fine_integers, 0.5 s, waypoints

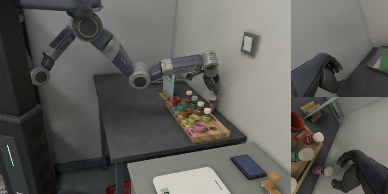R 417 -708 984, 17 -47 -87, 94 34 0, 43, tips 15 17 124, 24 76 125, 6 76 125, -10 40 66, -22 39 59. L 567 -43 1111, 41 -21 -89, -91 -3 -41, 28, tips 15 -25 125, 21 -68 126, 4 -68 125, -12 -69 121, -27 -71 109. Base. Camera -696 -636 1451, 87 22 -44, 26 -97 3
41727,-70763,98363,15463,21976,-4134,4350,1480,1740,12423,2410,7570,12514,625,7609,12532,-999,4013,6593,-2154,3894,5945,56693,-4321,111126,-20490,20803,-6776,2789,1505,-2521,12459,2076,-6818,12571,418,-6801,12512,-1235,-6895,12127,-2745,-7098,10886,0,0,0

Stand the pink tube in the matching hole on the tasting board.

42140,-70967,93577,15229,22089,-4064,4350,1490,1708,12424,2407,7576,12511,622,7615,12528,-1004,4019,6520,-2155,3906,5949,56696,-4309,111123,-20490,20801,-6777,2825,1454,-2471,12446,2089,-6852,12596,420,-6807,12510,-1235,-6926,12115,-2728,-7083,10871,-21,-12,-2
